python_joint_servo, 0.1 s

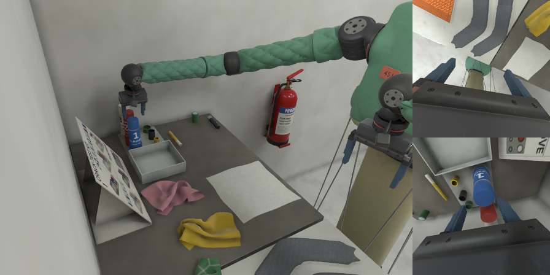R joints 51 55 -42 73 50 -98 98, 853 -695 207, -2 -26 -97, 100 -5 0, 70. L joints 80 54 -75 138 -89 99 -86, 519 168 384, 0 0 -100, 18 -98 0, 110. Torso joints 857. Base. Camera 1175 443 838, -44 -71 -55, -86 51 3
right.servo_j([0.889, 0.954, -0.736, 1.267, 0.874, -1.717, 1.713])
right.gripper.move(0.070)
left.servo_j([1.405, 0.934, -1.311, 2.411, -1.553, 1.728, -1.499])
left.gripper.move(0.110)
torso.move(0.857)
base.move(0.000, 0.000, 0.000)

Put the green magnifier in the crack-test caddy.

right.servo_j([0.830, 1.036, -0.703, 1.376, 0.925, -1.733, 1.742])
left.servo_j([1.405, 0.933, -1.311, 2.412, -1.553, 1.729, -1.497])
